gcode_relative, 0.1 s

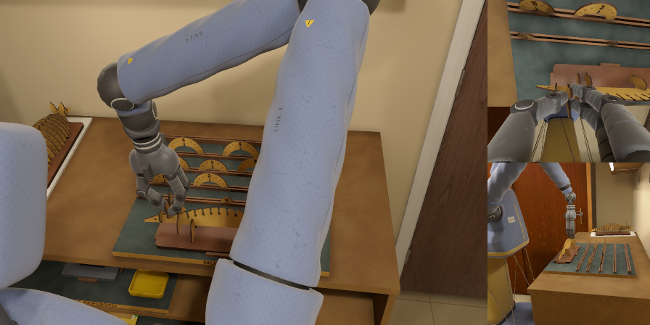R 588 14 124, 0 -10 -100, -1 -100 10, 0, tips 0 -12 176, 15 11 178, -15 11 179. Base. Camera -147 -307 905, 75 14 -65, 14 -99 -4

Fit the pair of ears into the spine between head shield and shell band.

G91 G1 X0.2 Y0.1 Z2.1 A0.0 B0.0 C0.0 S4.0
M100 (thumb) 0.0 -1.9 -0.1
M100 (index) 0.0 1.7 -0.1
M100 (middle) 0.0 1.7 -0.2
